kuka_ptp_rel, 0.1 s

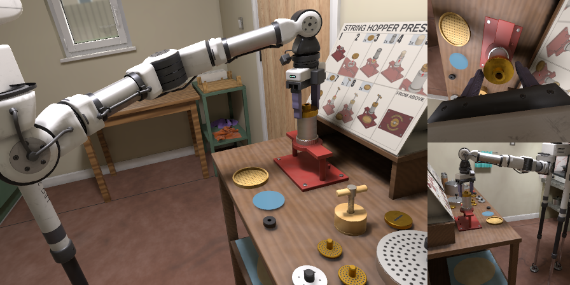R joints -51 99 87 52 85 98 -128, 850 277 195, 0 1 -100, 81 59 1, 69. Torso joints 672. Base. Camera 593 -474 467, -2 92 -40, 99 -5 -15

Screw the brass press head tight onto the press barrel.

PTP_REL {A1 -0.08, A2 0.10, A3 0.14, A4 0.17, A5 -0.08, A6 -0.10, A7 -4.98}
